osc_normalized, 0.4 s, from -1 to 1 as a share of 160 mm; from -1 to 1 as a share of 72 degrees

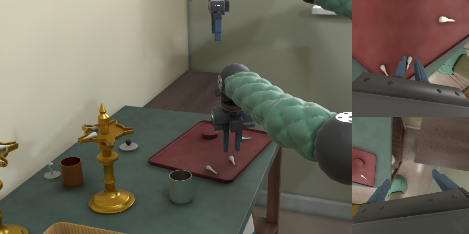R 665 -496 1079, 0 0 -100, 0 -100 0, 110. L 673 -12 866, 2 -18 -98, -99 -11 0, 22. Camera 839 1219 1457, -1 -93 -37, -100 3 -4

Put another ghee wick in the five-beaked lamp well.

[0.000, 0.000, 0.000, 0.000, 0.000, 0.000, -1.00, 0.001, -0.004, -0.154, 0.000, 0.000, 0.000, 0.60]
